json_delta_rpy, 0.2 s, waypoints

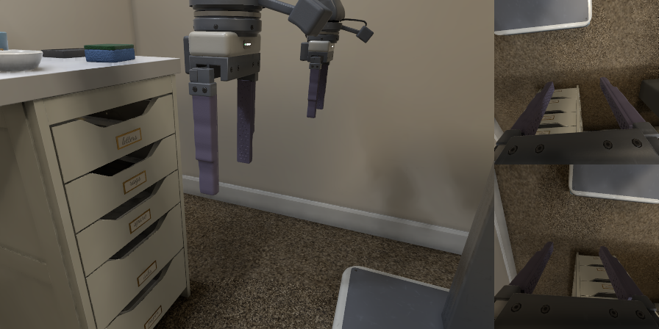R 461 -223 645, 0 0 -100, 0 100 0, 80. L 480 183 658, 0 0 -100, 0 100 0, 80. Camera 339 478 797, 35 -86 -39, -92 -38 2

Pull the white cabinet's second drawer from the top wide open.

{"right": {"position": {"x": 0.0, "y": 0.0, "z": -25.0}}, "left": {"position": {"x": 0.0, "y": 0.0, "z": -25.0}, "rotation": {"roll": 0.0, "pitch": -0.1, "yaw": 0.0}}}
